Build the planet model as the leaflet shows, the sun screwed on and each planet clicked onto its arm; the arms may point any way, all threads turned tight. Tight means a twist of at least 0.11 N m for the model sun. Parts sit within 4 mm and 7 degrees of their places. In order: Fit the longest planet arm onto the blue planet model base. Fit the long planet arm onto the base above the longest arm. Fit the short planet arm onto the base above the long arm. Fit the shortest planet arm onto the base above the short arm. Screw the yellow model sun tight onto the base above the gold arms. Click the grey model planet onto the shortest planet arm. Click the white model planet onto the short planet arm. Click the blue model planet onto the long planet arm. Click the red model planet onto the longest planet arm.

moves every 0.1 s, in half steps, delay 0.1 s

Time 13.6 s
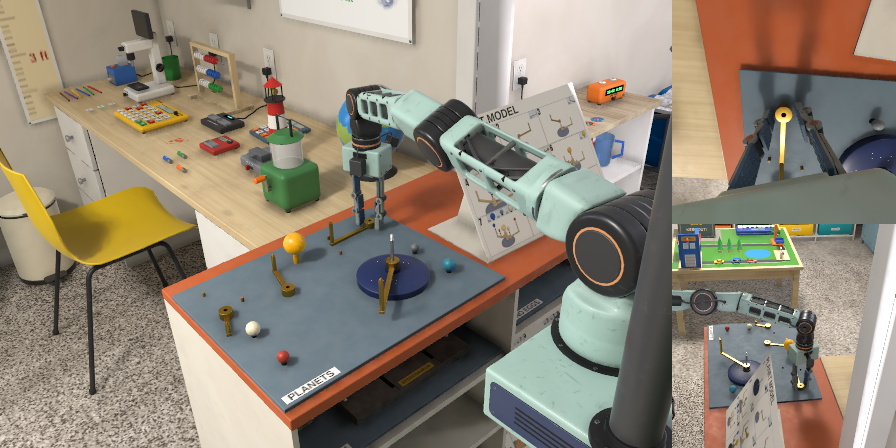C529 R507677572500600500584500446038e538596490

R500500500500500500478
R500500500
hold
hold
hold
hold
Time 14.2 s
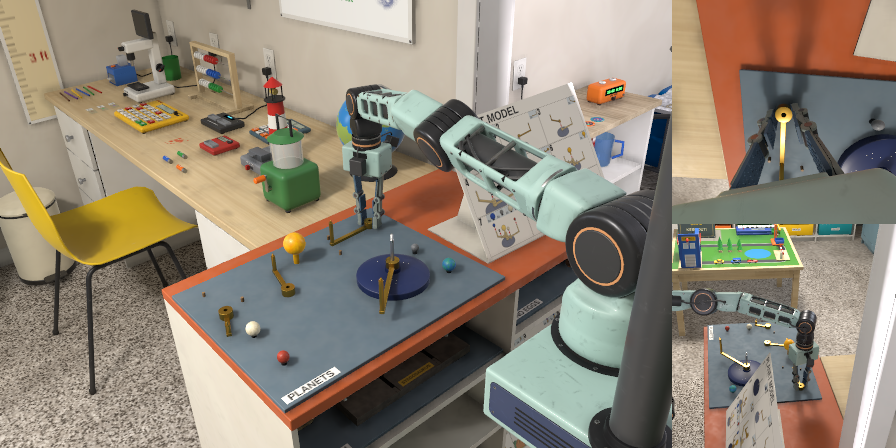C529 R507677572500600500584500446026e538596490

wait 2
R500486500
R501472497
R500458482500502500500
R502454468500504500500
R504450453502506499500e461396453
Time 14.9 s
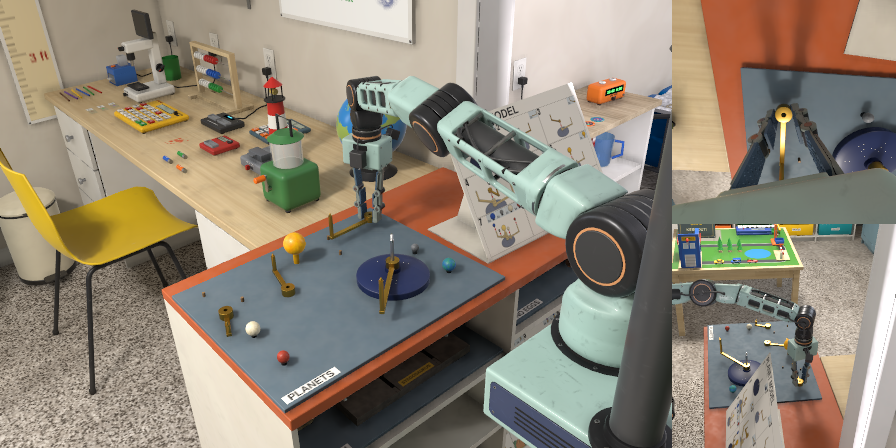C529 R507670569499600500584501445026e536589488

R510452439499508498500
R511452423499508498500
R514454415499510498500
R514460415498510496500
R513462413496510497500
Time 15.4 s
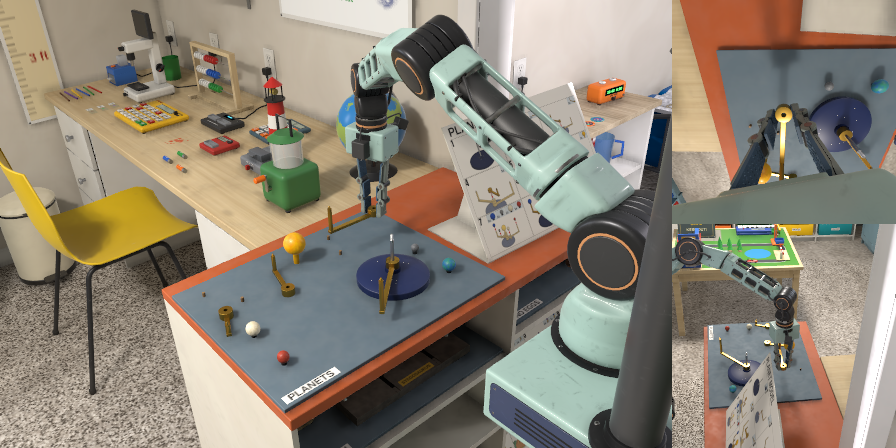C529 R510657551499600502579502439026e528559471

R513462413496510497500
R514464415497508499500
R511468419497508499500
R510474430499508498500
R508484449498506496500
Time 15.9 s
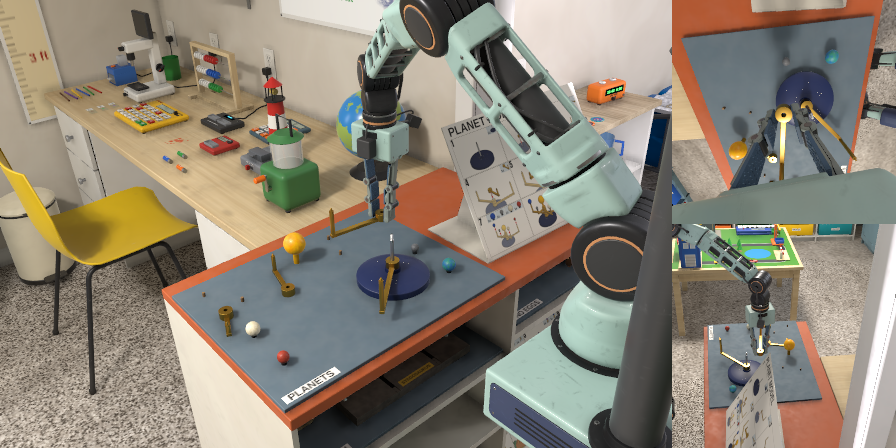C529 R513648527499600501573502432026e530539452

R506494468
R504500485
R500500496
hold
R500500500
hold
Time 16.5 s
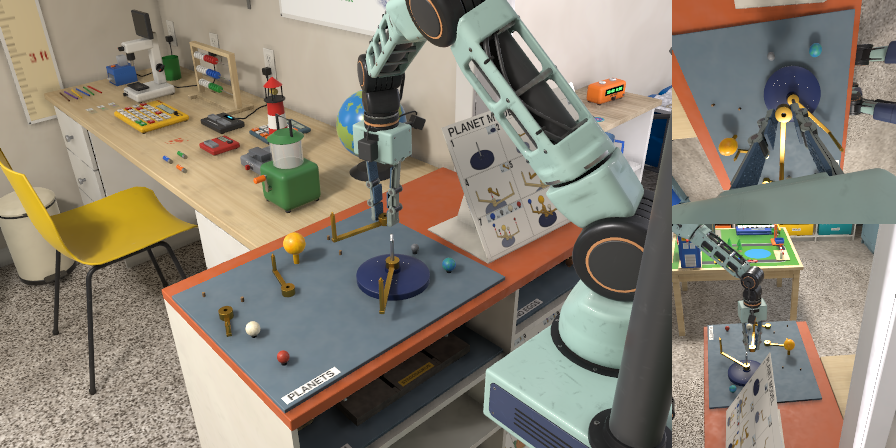C529 R514646521501600500572500431026e531534446

hold
R505502488
R510504475e501488484
R512508474e501490484
R508512480
R504518491
